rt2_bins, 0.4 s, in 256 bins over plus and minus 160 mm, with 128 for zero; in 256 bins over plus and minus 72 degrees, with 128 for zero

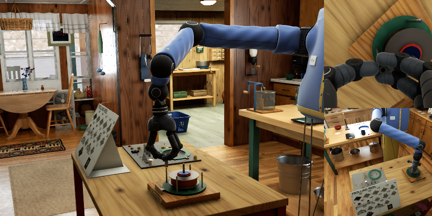R 825 67 970, -7 5 -100, -84 53 8, 0, tips 0 -10 157, 15 7 159, -15 6 159. Base. Camera 1014 1394 1396, -13 -98 -17, -99 14 -3

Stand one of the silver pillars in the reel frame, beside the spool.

0 129 128 126 127 132 128 255 128 128 128 128 128 128 128 128 128 128 128 128
